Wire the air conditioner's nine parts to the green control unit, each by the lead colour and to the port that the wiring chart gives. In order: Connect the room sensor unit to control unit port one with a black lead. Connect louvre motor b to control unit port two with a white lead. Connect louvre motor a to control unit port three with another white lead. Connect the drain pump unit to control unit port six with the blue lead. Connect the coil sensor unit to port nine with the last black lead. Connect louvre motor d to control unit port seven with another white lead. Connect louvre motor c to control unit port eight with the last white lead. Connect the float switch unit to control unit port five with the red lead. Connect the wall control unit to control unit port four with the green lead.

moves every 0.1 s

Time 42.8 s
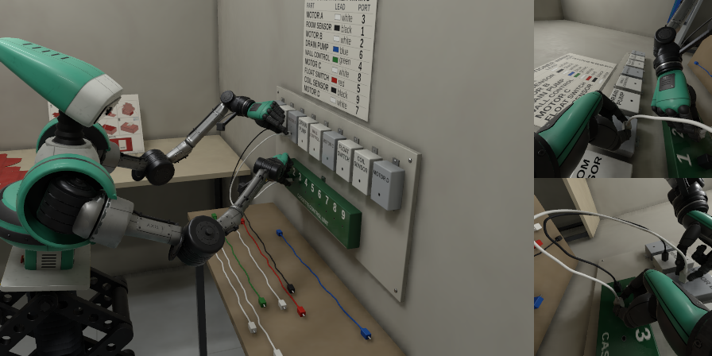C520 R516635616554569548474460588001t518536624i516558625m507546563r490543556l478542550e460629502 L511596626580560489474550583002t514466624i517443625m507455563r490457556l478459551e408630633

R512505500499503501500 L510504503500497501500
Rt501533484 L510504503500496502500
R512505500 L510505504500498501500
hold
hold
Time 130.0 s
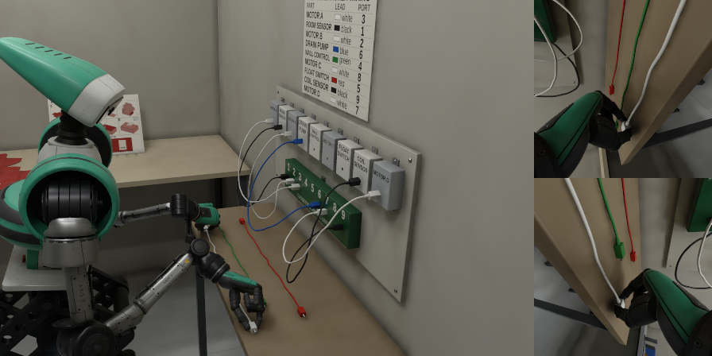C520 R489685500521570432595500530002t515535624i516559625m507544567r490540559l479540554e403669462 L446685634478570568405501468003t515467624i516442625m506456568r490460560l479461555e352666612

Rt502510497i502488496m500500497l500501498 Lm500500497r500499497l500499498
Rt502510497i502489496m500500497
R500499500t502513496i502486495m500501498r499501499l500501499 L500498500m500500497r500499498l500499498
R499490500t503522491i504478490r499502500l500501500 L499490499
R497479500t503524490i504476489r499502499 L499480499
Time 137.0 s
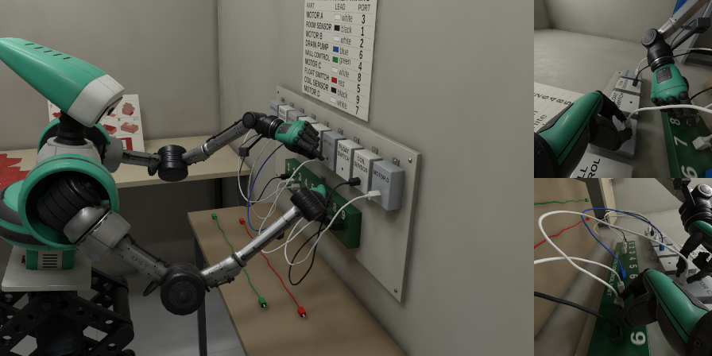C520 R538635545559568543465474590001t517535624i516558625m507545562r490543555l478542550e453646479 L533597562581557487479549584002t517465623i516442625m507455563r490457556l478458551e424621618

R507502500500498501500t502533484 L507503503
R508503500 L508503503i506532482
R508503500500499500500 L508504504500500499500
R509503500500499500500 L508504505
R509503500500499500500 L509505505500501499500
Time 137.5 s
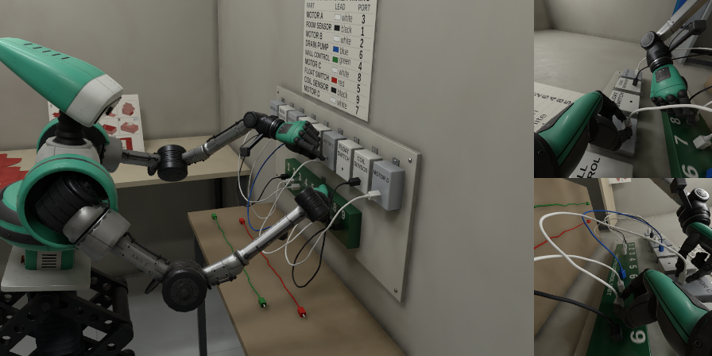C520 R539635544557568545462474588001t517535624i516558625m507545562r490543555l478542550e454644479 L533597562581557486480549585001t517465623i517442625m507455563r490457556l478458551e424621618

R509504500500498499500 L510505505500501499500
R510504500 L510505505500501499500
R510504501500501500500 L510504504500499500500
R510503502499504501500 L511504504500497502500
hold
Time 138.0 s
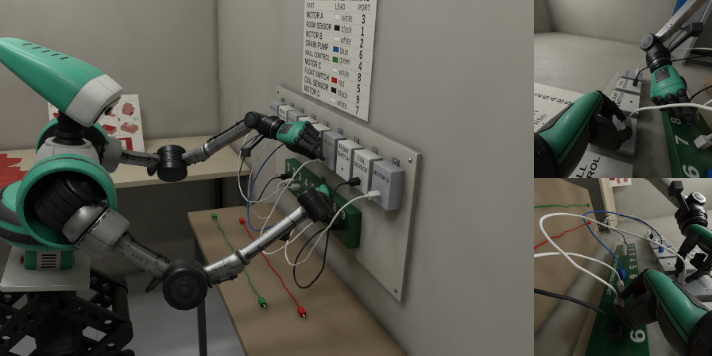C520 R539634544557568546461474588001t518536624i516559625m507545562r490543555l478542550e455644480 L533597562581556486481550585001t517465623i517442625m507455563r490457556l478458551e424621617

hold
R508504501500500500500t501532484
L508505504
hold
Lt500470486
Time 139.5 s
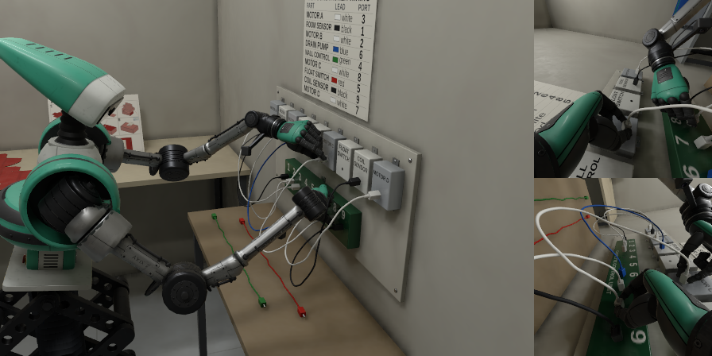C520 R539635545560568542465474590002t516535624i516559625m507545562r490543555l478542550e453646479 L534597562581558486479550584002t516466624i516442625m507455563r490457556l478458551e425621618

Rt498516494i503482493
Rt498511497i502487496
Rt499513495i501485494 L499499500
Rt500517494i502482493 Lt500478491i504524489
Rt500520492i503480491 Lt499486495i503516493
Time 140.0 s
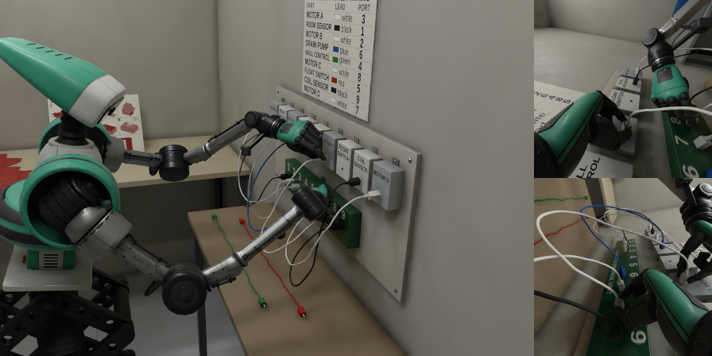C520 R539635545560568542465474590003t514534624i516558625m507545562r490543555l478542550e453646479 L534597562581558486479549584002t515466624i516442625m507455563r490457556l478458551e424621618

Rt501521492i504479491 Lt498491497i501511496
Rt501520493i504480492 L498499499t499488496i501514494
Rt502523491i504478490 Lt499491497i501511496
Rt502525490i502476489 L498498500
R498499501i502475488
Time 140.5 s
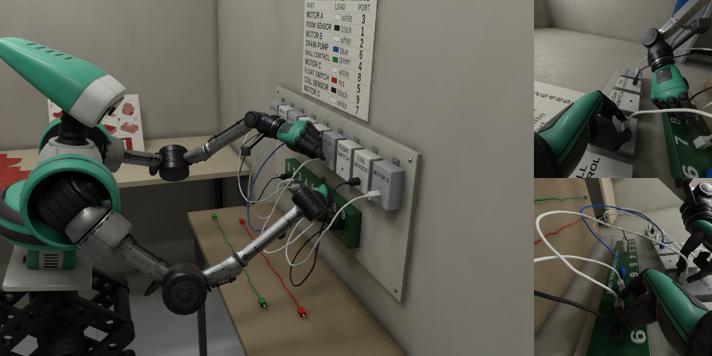C520 R539635545560568542466474590002t514534624i517558625m507545562r490543555l478542550e453646479 L534597562581558486479549584003t514467624i516442625m507455563r490457556l478458551e424621618

Lt500490497i502511496
Rt504525489 Lt500487496i502513495
Rt503524490i504477489 Lt501486496i503514495
Rt502512496i502488496 Lt500493498i501507498
R500499500t500499500i501500500 L499499500t500501500i499500500
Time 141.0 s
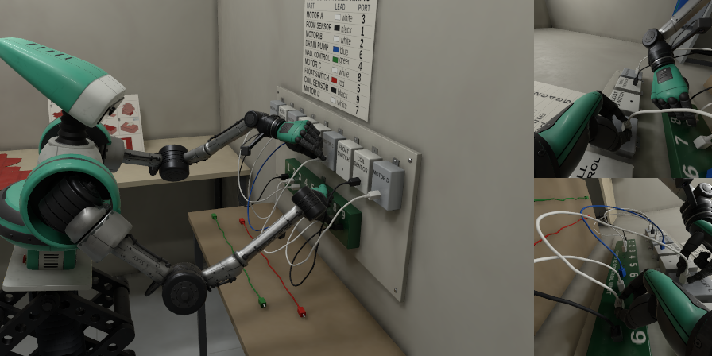C520 R539635545560568542465474590003t514534624i516558625m507545562r490543555l478542550e453646479 L534597562581558486479549584004t514467624i516441625m507455563r490457556l478458551e424621618

R500500500t500499500i500501500 Li499499500
Rt500499500i500502500 Lt500502500i500498500
R496496497t499499500i499502500 L495497502t500502500i500498500
R490489492t499497500i499503500 L487491503t500502500i500498500
R480483487t500496500i499504500m500500502r500499502l500499501 L479487503501498500500t500501500
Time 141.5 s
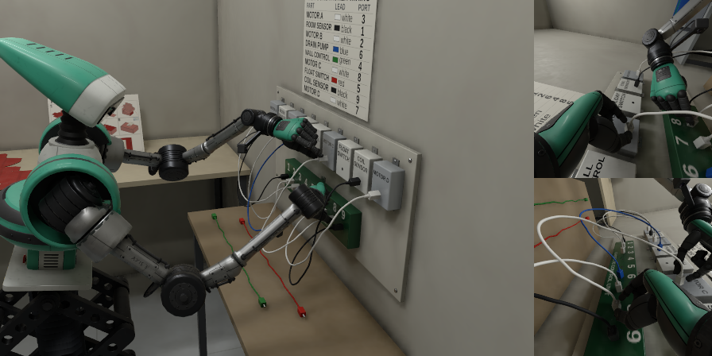C520 R536632543560568542465474590008t513530624i516562626m507545562r490543555l478542550e453646478 L530594563581558487479549584009t514470624i516438625m507455563r490457556l478458551e423621619

R470480483499501502500t501497500m500499507r500498506l501498505 L474485501501495500500
R462479480499502504500m500499505r500499504l500498504e490509487 L472487497501492501500i500498500m500501505r500502504l500501504
R457478479498502506500i500501500m499499507r500499507l501498506 L471488494502490502500t501501500i500497500m500501504r500501504l500501503
R454479478498502506500m499500505 L471491492503488503500i499497500m500501507r500502507l501502506
R453480478497503506500m500500505r500499505l501500504 L472492492503487503500l500501503
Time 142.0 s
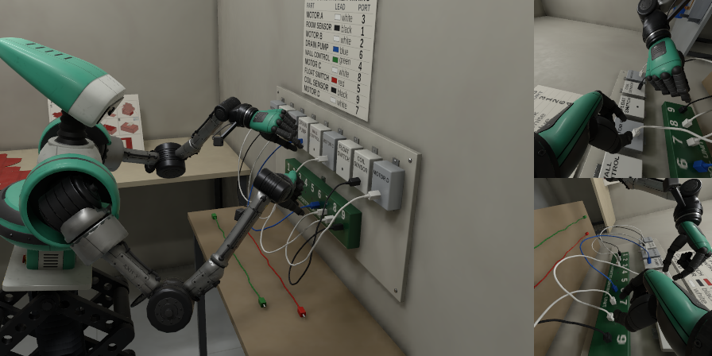C520 R515621532557573538470475592011t514528624i516566626m506543572r490540564l479539558e448651470 L515589561580560502463546581010t515471624i515435625m507457569r490459562l478460556e420621625

R452482477497503507500r500500502l500500502 L471493494502487503500m500499504r500500504l500500503
R452483477496503508500m500500502r500500501e494502488 L469495496502487503500m499499503r500500502l500500502
R453490477495504509500e494500485 L465502502501488506500r500500502
R455498477494505510500e492496468 L459510511500490509500m500500502r500500502
R461507479493505511500e488492456 L457517520498492512500m500500502l501500501
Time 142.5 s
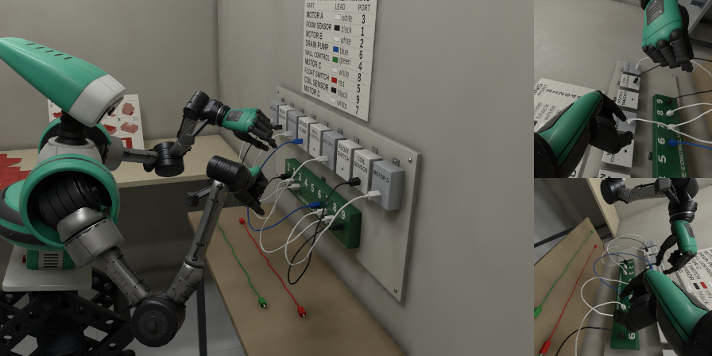C520 R491617520548583528481479596011t514528624i516566626m506543574r490540566l478539559e443652460 L497590563572567519443541572011t515471624i515434625m506456573r490460566l478461558e419621627

R469513482492505511500e487491460 L458521525497495513500r500500501
R477518486492504510500e485491465 L460524528496497514500m500500501
R483522488493504509500e484496474 L462528531496499514500
R487524490493504508500 L464528532495500514500
R489525491493504508500 L465529533495500514500
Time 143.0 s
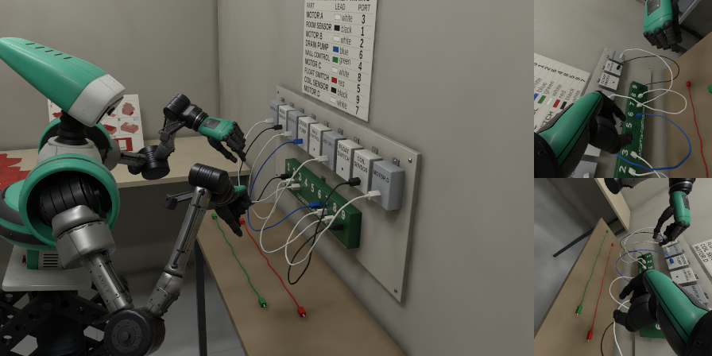C520 R480628513536592513491490599011t514528624i516566626m506543574r490540566l478539559e435649444 L476604578554583515432532566011t515471624i515434625m506456574r490460566l479461559e404627639

R491526492493504508500 L466529533494501514500
R493527492493504507500 L467530534494502514500
R495528493493504507500 L468530534494503514500
R496528494493504506500 L469531534494503514500
R497528494493505506500 L469531535494502513500
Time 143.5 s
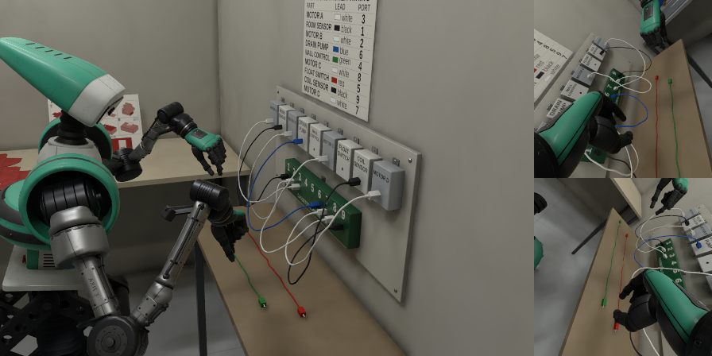C520 R477642508525597499500501600011t514528624i516566626m506543574r490540566l478539559e428651440 L458620595534594504428523565011t515471624i515434625m506456574r490460566l479461559e377633648

R498529494493505506500 L470532536494502513500e446506504
R498529495493506505500 L471532535495501512500e451509497
R499529495494506504500 L472533535496500512500e457512492
R500528496494507503500 L473534536497499511500
R500528496493509502500 L474535536497499510500
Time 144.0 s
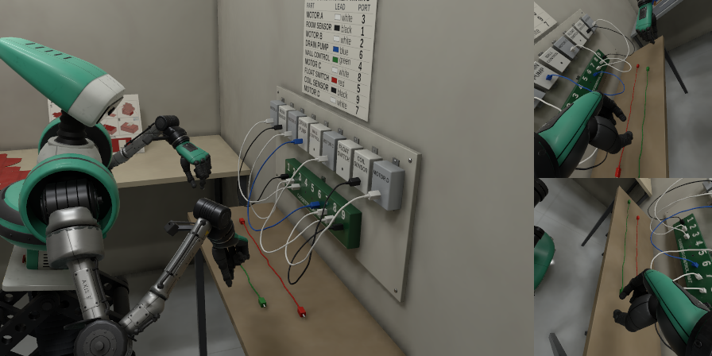C520 R476658505516598485511513599011t514528624i516566626m506543574r490540566l478539559e422652437 L442638613515599497424514564011t515471624i515434625m506456574r490460566l479461559e352638646

R501528497492511500500e490504499 L476536536499497508500
R503528498493512498500 L478538536501495506500
R505525499493514496500 L483537533504493504500
R507521500493515493500 L489534529507491502500
R508516502494515491500 L496530524509490499500
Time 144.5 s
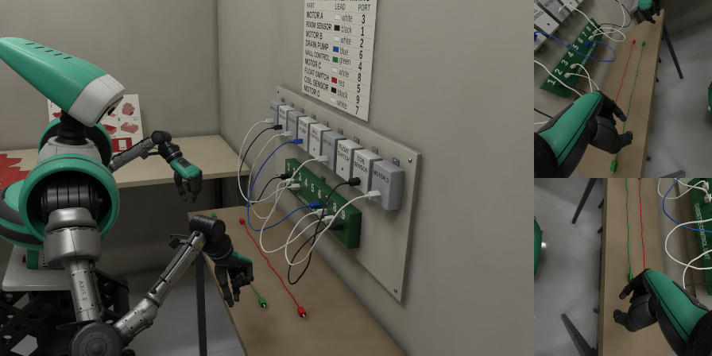C520 R479671504517593468535524590011t514528624i516566626m506543574r490540566l478539559e418653437 L433656629508600503416505554011t515471624i515434625m506456574r490460566l479461559e337645636

R508512504495515490500 L501526518510490497500
R509508505495515489500 L506521513512489495500
R510504505496515488500 L509518509513489494500
R511503505496514488500 L511516507513488493500
R512503506496514489500 L513515507513488493500
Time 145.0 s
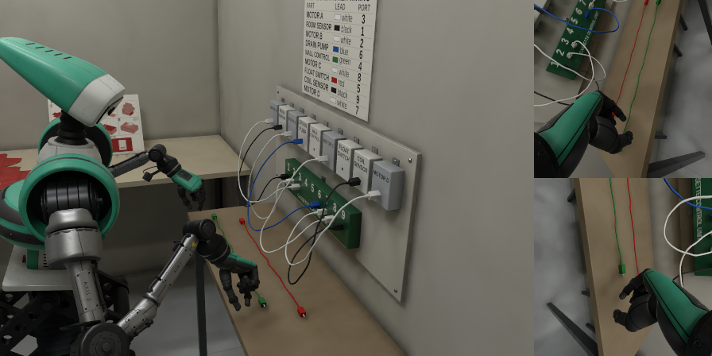C520 R484674506524586456562521575011t514528624i516566626m506543574r490540566l478539559e418656441 L437666636514596526407503537011t515471624i515434625m506456574r490460566l479461559e331648629

R513502506496514489500e504512521 L515514507513488493500
R515502507495514489500e503513524 L517514507513487494500
R517503507495514489500 L520514507513486495500
R518503507496514490500 L522513507513486496500
R521503507497513491500 L525512508512486497500
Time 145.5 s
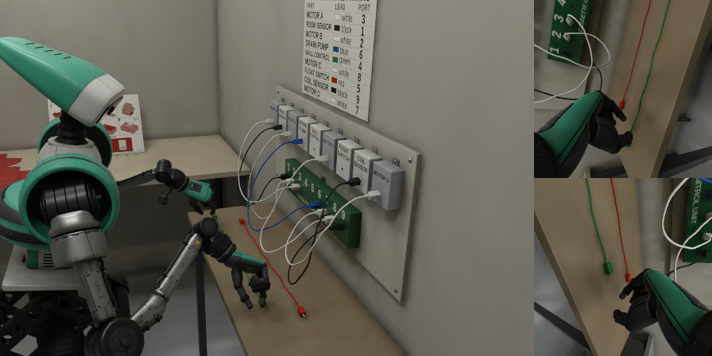C520 R493675509526578443583513555011t514528624i516566626m506543574r490540566l478539559e421661452 L447673641512586550401505515011t515471624i515434625m506456574r490460566l479461559e336654624

R524502508497512492500 L528509509511485498500
R528502509497511493500 L532508509510484500500
R531502510497510493500 L536506509509483501500
R533501509498510494500 L538504510509483502500
R534501509499509495500 L540502510508483503500
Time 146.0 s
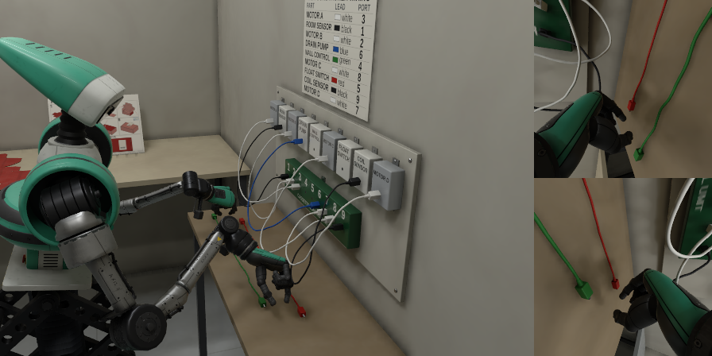C520 R507676513523572435592505538011t514528624i516566626m506543574r490540566l478539559e430662466 L462675647495577564401504488011t515471624i515434625m506456574r490460566l479461559e359663619

R531501508500507496500 L536501508506485504500
R526501507500505497500 L530500506505488503500
R520500505500504498500 L524500505504491502500
R516500504499503498500 L519499504503493502500
R510500503 L512499503502495501500
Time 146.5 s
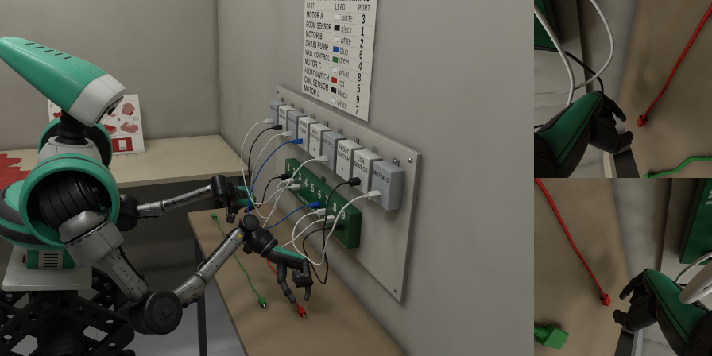C520 R520677516519570432596501528011t514528624i516566626m506543574r490540566l478539559e437660476 L476675651476570567406500466011t515471624i515434625m506456574r490460566l479461559e382662615

R504500502500500499500 L505500501
L501500500
L500499500
R500499500
hold
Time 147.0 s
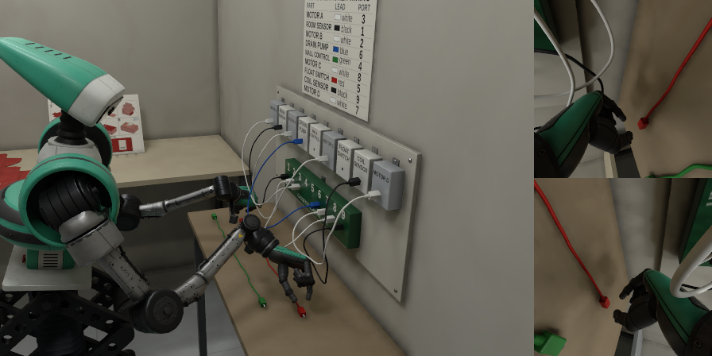C520 R521677516520570432596500529011t514528624i516566626m506543574r490540566l478539559e437659477 L477675651476570567406501466011t515471624i515434625m506456574r490460566l479461559e384662614

hold
L501501500
hold
hold
hold
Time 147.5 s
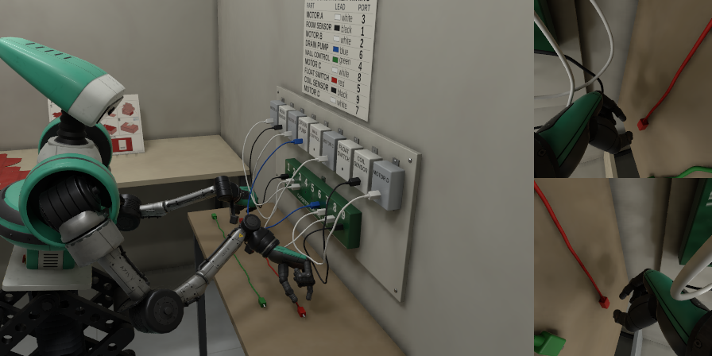C520 R521677516520570432596500529011t514528624i516566626m506543574r490540566l478539559e437659477 L477675651476570567406501466011t515471624i515434625m506456574r490460566l479461559e384662614

R500507499500498500500 L499507499500504500500
R500514498500497500500 L498514497500507500500
R499517498 L498517498
R499514499500499500500 L499514499500502500500
R500513500 L500512500
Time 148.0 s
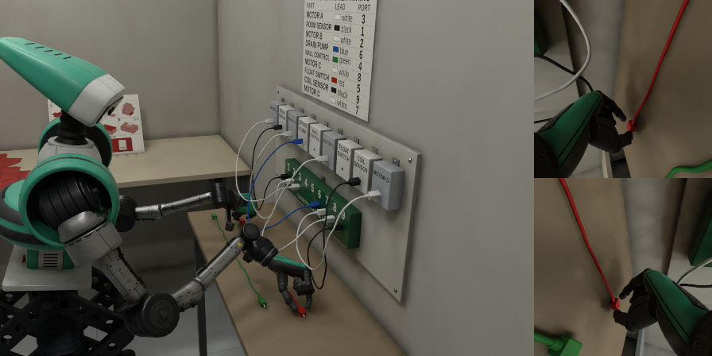C520 R521683516522570432595501532011t514528624i516566626m506543574r490540566l478539559e435660475 L477682651480570569404501472011t515471624i515434625m506456574r490460566l479461559e380663614

R500510500 L500511500
R500506500
hold
hold
hold
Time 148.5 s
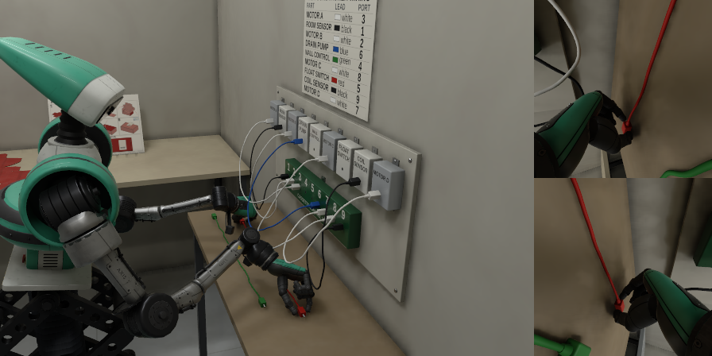C520 R521685516522570432595500532011t514528624i515565626m506543574r490540566l478539559e435661475 L477684651480570569404501472011t515471624i515434625m506456574r490460566l479461559e380663614

Rt501501501i500497500 L500500500i500501500
Rt500504501i500495500 Lt500497500i500504500
Ri500494500 L500500500
Ri500496500 Li500504500
Rt501512496i502487496m500500499r500500499l501500499 Lt500497500i500504500
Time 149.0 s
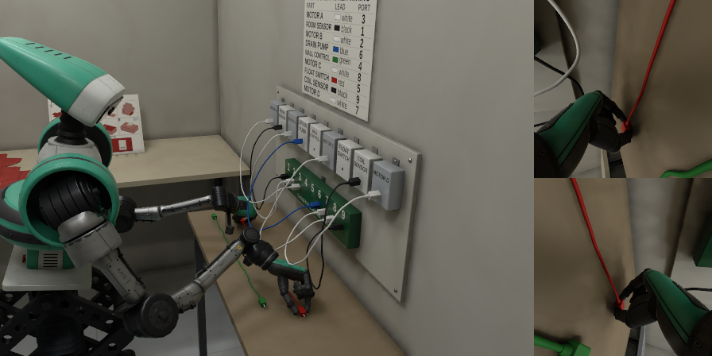C520 R521685516522570432595500532005t515532625i515562626m506543574r490540566l478539559e435661475 L477684651480570569404501472006t515469624i515438625m506456574r490460566l479461559e380663614

Rt503522492i504478491m500500497r500500497l501500497
Rt500502500i500498500m500500501r500500501l500500501 Lt500497501
Rt501502500i501496499m500500501r500500501l500500501 Lt501494499i502508498r500500499
Rt501509497i501490497m500500499r500500499l500501500 Lt501487496i502515495m500500497r500500497l500500497
Rt502514495i503486495m500500497r500500497l501500497 Lt501489496i502513496
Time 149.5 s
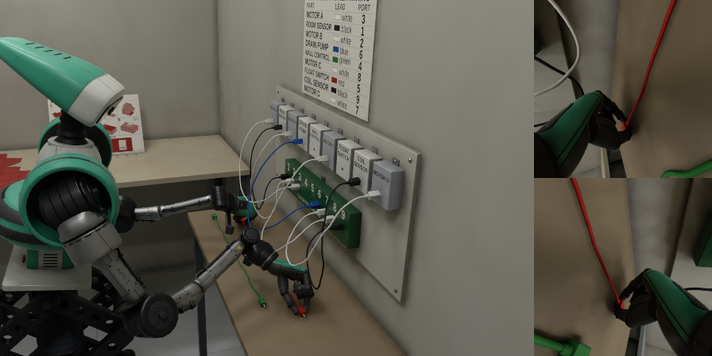C520 R521685516522570432595500532003t515533625i516559626m506544574r490540565l479539559e435661475 L477684651480570569404501472003t515466624i516441625m506456573r490460565l479460558e380663614

Rt501511497i502489497m500500497r500500497l501501497 Lt501492497i502510497m500500497r500500497
Rt501509498i502490497m500500497r500500497 Lt501493498i501508498m500500497r500500497l501499498
Rm500500497r500500497l501500498 Lt501494499m500500497r500500497l501499498
Rt501507498i501492497m500500497l500500498 Li501507498m500500497r500500497l500499498
Rt501506498i501493498m500500497r500500497l500500498 Lt501494499m500500497l500500498
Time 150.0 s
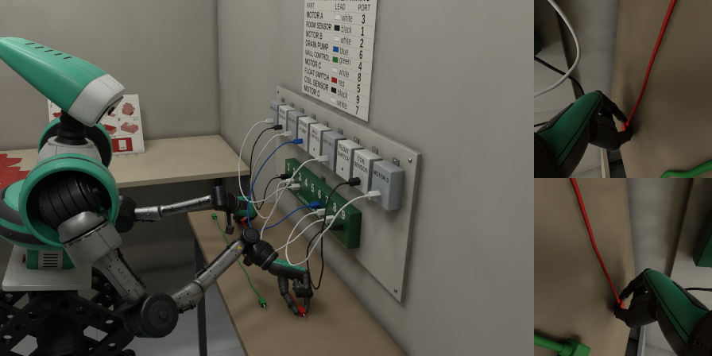C520 R521685516522570432595500532003t515534625i516559626m506544568r490540560l479540554e435661475 L477684651480570569404501472004t515467625i516442626m507456568r490460560l479459554e380663614

Rt501505499i501495499m500500497r500501499l500501499 Lt501495499i501506499r500499499
Rt501505499m500500499 Lm500500499l501500500
R500500500501500499500t501507498i501493498m500500501r500501501l500500501 L500499500t500493498i501507498m500500501l500500501
R499493499502500493500t501516495i502484494 L499492500502500494500t501488497i502512496
R496483499504500487500t503526490i505475489m500501500r500501500 L497483499504500486500t501484495i502516494m500500499r499499498l500500499
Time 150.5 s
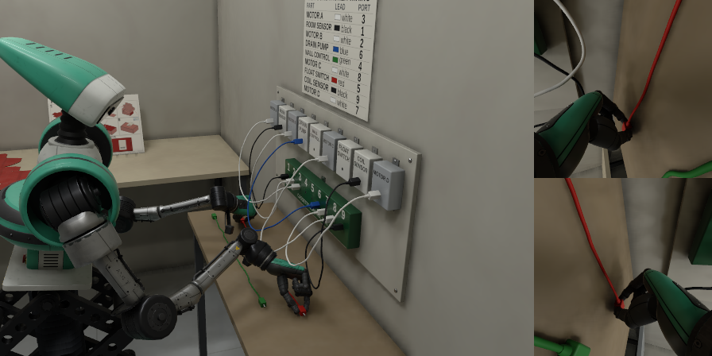C520 R521685516525570433595496532003t515534624i516559626m506544567r490541560l478540554e434661474 L477683650482570569404504472004t515467625i516442626m507456567r490459560l479460554e379664614

R491477498505499483500t504530487i506470486m500501498r500501498l500501498e491503480 L491477497505500482500i503515494m500500497l500499498
R486476496506499481500t504530487m500500497 L485476495506500482500t502483495i503517494r500499498
R473479491505500482500m500500497r500501497 L473479492506500483500m500500497r500499498l500499498
R460482487505501485500i506471485l500501498 L461483487506500485500t502480493i503519492m500499498
R450486485503501488500t504531486i506470485m500501498r499501498 L451488484505500488500t503477491i504523490
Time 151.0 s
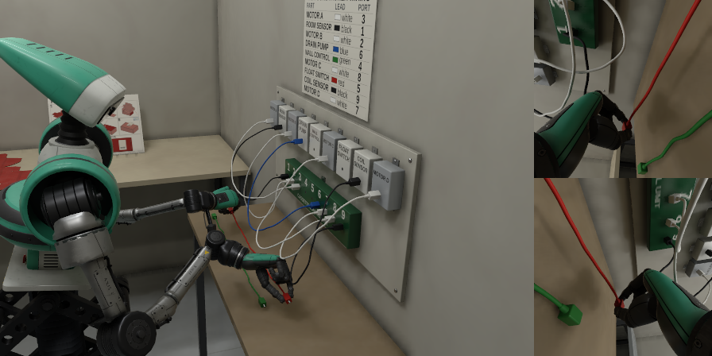C520 R508673512548565441588463530002t515534624i516558626m507545564r490543557l478542552e425663461 L465672646506564577411537475003t515467625i517443626m507455563r490457556l478458551e360666614

R447488485502502491500e472499471 L449492481504501491500t503474490i504526488
R450485488501503492500 L455496472503504496500t504471488i505528486
R456479492500503493500 L464498461503507500500t504469487i506530485e459488498
R465473498500504494500 L477501452503510504500
R474468502500504495500 L489502447504513506500i506530485
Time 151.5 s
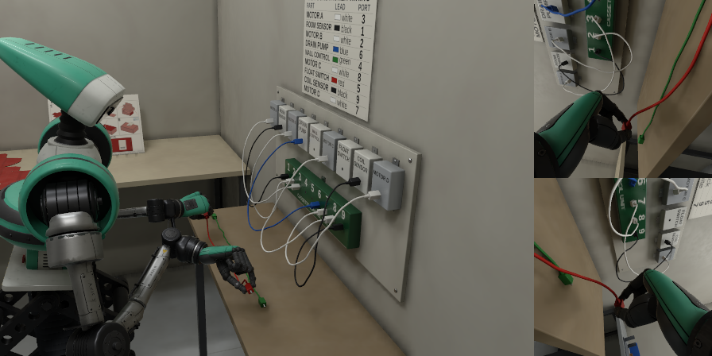C520 R486662508554559441583450526002t515534624i516558626m507546563r490543556l478542551e414663451 L447670627517560578410541489003t514466625i516443626m507455563r490457556l478458551e336661612

R482466507499504495500e494510521 L499502445504515507500
R487465509499504495500e488514531 L504503445503516508500
R491465510499504496500e488514537 L508503445503516509500
R494465511499504496500e493511538 L511503445503516509500
R497465511498504496500e503506536 L514503446503516509500
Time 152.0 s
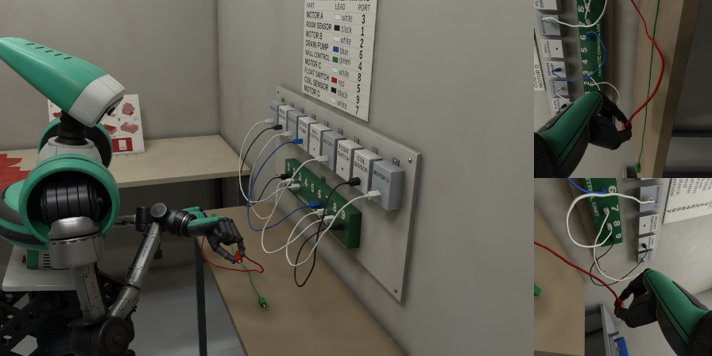C520 R480643513555554437580444522002t515534624i516558626m507546563r490543556l478542551e410669466 L451671598530558575405528517003t514466625i516443626m507455563r490457556l478458551e339664608

R498466512498504496500 L516503446502517509500
R500465513499503496500 L517502447502518509500
R502465513499502497500 L518501447502518509500
R503465513499500497500 L518499449502518508500
R505465513499498497500 L518497450501519507500
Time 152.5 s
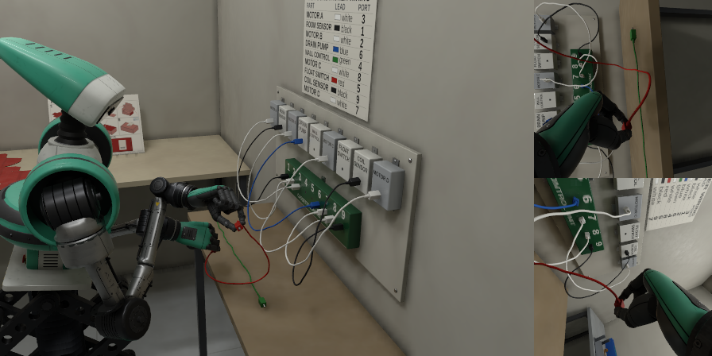C520 R481625520556550434578440520002t515534624i516558626m507546563r490543556l478542551e417669483 L460672572543561567412512545003t514466625i516443626m507455563r490457556l478458551e352670599

R508464513498496497500e521491524 L517493454499520506500e531504492
R511464513498493498500e522490521 L517489458498520505500
R515466513498490498500e520490516 L516484464496520504500e531500501
R519468512497486499500e517491511 L515480471495519502500e531497508
R521472510497483500500e518491502 L512476481493517500500
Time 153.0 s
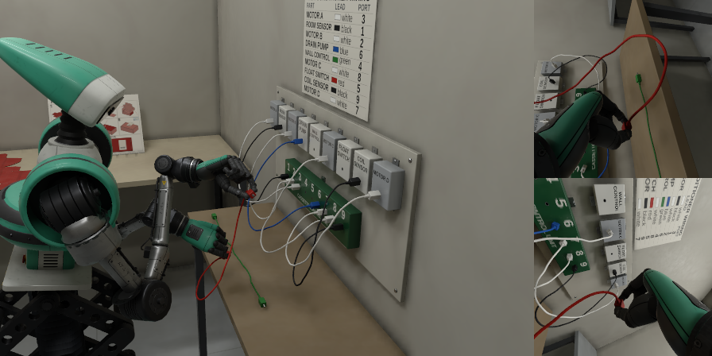C520 R489607527567546442572440535002t515534624i516558626m507546563r490543556l478542551e427664494 L469665552558567547431510571003t514466625i516443626m507455563r490457556l478458551e368670597

R523477509497481500500e526489490 L510474491492515499500
R524483507497481500500e529488478 L507473500491513498500
R524487504497481501500e526488473 L506473505491511497500
R523490503497480502500e521489470 L504473510491508496500t505471488i505528487r500499499
R523492502497480502500e514492472 L503474513491507496500t504479493i504520492m500500499
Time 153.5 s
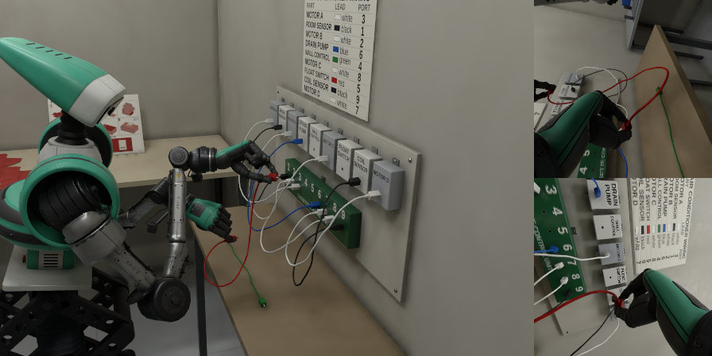C520 R502600531582545465557444561002t515534624i516558626m507546563r490543556l478542551e440658485 L473651553568569524447525581003t514466625i517443626m507455563r490457556l478458551e373668606

R523494502498480502500e508495476 L503474515491507496500t503485495i502515494
R523495502498480502500 L504476515491506496500t503483495i498517493
R523495501498480501500 L506478516491506496500t507486495
R523495501498481501500 L509479516492506496500i501516494
R522495501499481502500 L512480516492506496500t506484495m500500501
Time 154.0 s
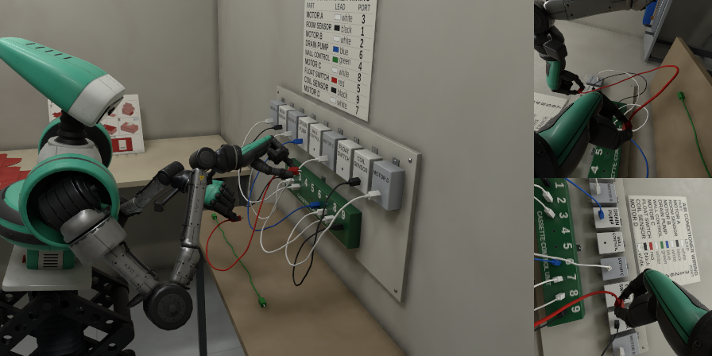C520 R514597533588547492534449579002t514534624i516558626m507546563r490543556l478542551e444654475 L476639560575566505459541581003t516467625i516443626m507455562r490457556l478458551e374664616

R522496501499480503500 L514482516493506496500
R522497500499480503500 L517484516493505497500
R522498500499481503500 L520486516494504497500t501484495
R521499500499481503500 L526489517495504497500
R520499500500481504500 L531493518496504497500e516490508
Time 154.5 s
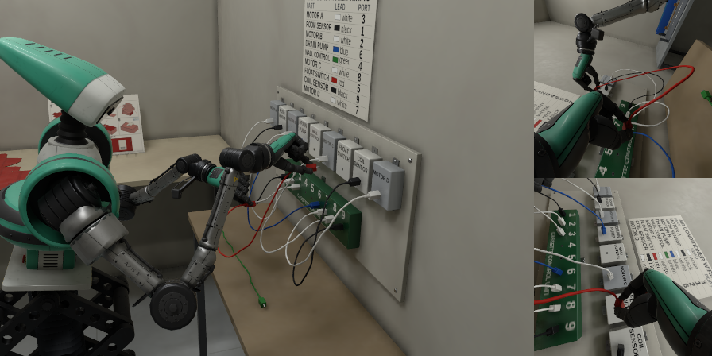C520 R524595535584551518511452587002t514534624i516558626m507546563r490543556l478542551e450647466 L485632567578562492467551580003t516467625i517443626m507455563r490457556l478458551e379658625

R519500499500481505500 L537497518496503498500t502482494i502517493
R519502499500481505500 L541500517497503498500t502479493i502520492
R517503499500482505500 L544503517498502498500t502477491i503523490
R516503499500483505500 L545505517t503474490i505525489
R513502499501485505500 L540506515499501499500t503471488i505527487
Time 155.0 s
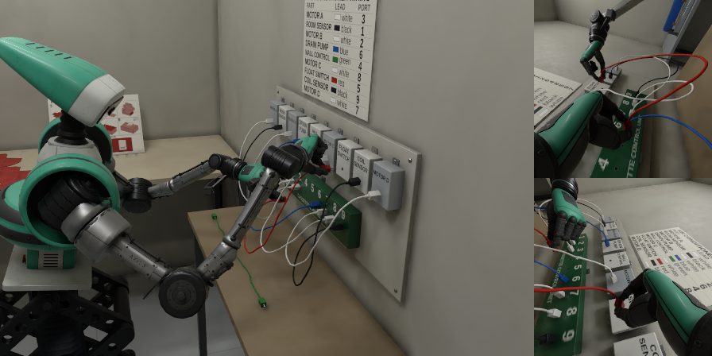C520 R533596536567559545484452586002t514534624i516558626m507546563r490543556l478542551e456639465 L509632577579559486473556578003t516467625i516443626m507455563r490457556l478458551e392652626

R510501500501488504500 L533505512t504469487i506530485
R506501500500492503500 L524504508500501499500
R504500500500494502500 L518502506t503471488i505528486
R504501500500495502500 L514502505t503474490i505525489
R504500500500495501500 L513502505t501482494i503518493m500500499
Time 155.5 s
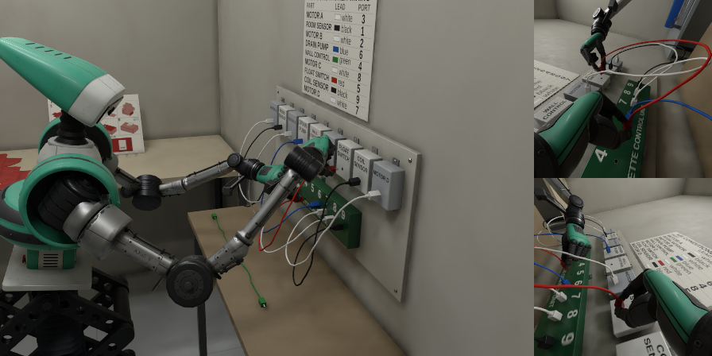C520 R536597536558561554475450583002t514534624i516558626m507546563r490543556l478542551e460634467 L520634581580558484474556579003t516466625i516443626m507455563r490457556l478458551e400648623

R503501501500497501500 L509502503t501485495i502515494
Li503516494
hold
R499499499
hold
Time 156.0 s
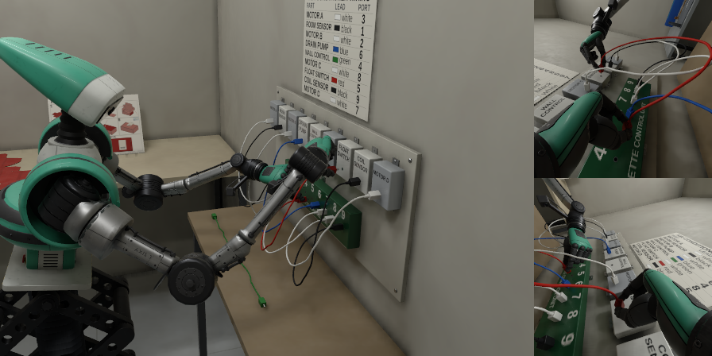C520 R536597536556561555474450582002t514534624i516558626m507546563r490543556l478542551e461633468 L522634582580558484474556579003t515467625i516442626m507455562r490457556l478458551e402648622

hold
R502499501499502501500 L502499500500501498500
R503499502499503503500 L503499500500501497500
R503499502 L503499500500501497500
R503500502500501501500t506531486i506471485 L503499501
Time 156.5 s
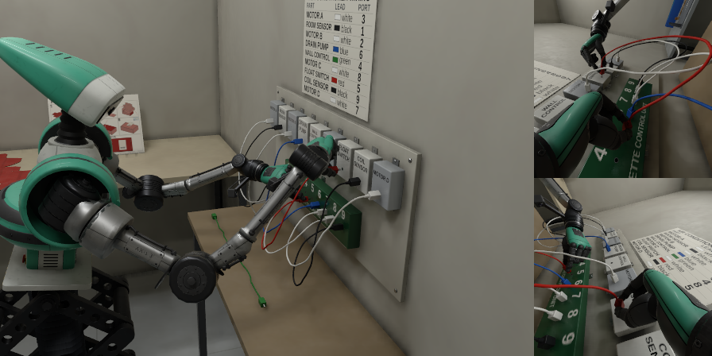C520 R538597537556564553478450584002t514534624i516558626m507546563r490543556l478542551e461632468 L523634582582555483477557579003t515467625i516442626m507455562r490457556l478458551e402648621

R503499501 L503499501
R503499501 L503499501
R503500501 L503499501
R503500501 L503500501
R503500500500499500500 L503500501
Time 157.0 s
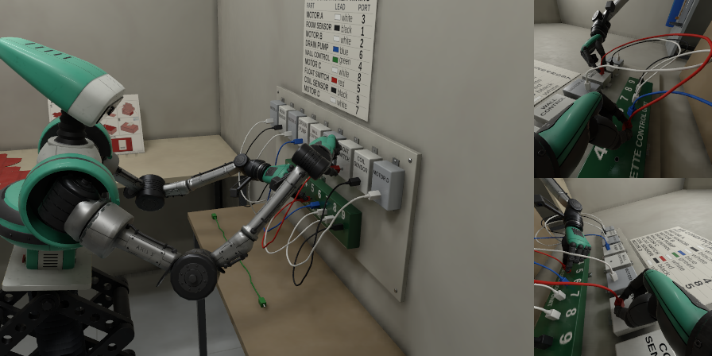C520 R539597537556564553478450584001t515535624i516557625m507546563r490543556l478542551e462631469 L525634583582555483477557579003t516467625i516442626m507455562r490457556l478458551e404647621

R504501500 L504501501t501483494i503517493m500500501
Lt501480493i503520492
Lt501477492i503523490
Lt502474490i503525488
Lt502471488i504528486
